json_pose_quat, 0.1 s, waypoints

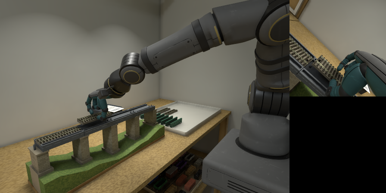R 472 325 994, 24 6 -97, 97 1 24, 16, tips 15 19 91, 15 57 92, 5 38 53. Base. Camera 6 622 1181, 64 -74 -23, -76 -65 -1
{"arm": {"position": [0.472, 0.325, 0.994], "rotation": [0.065, 0.694, 0.709, 0.107], "gripper": 0.016, "thumb": [0.015, 0.019, 0.091], "index": [0.015, 0.057, 0.092], "middle": [0.005, 0.038, 0.053]}, "base": [0.000, 0.000, 0.000]}

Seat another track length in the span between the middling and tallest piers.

{"arm": {"position": [0.471, 0.330, 0.992], "rotation": [0.064, 0.694, 0.709, 0.107], "gripper": 0.000, "thumb": [0.014, 0.027, 0.088], "index": [0.015, 0.049, 0.089], "middle": [0.005, 0.037, 0.054]}}
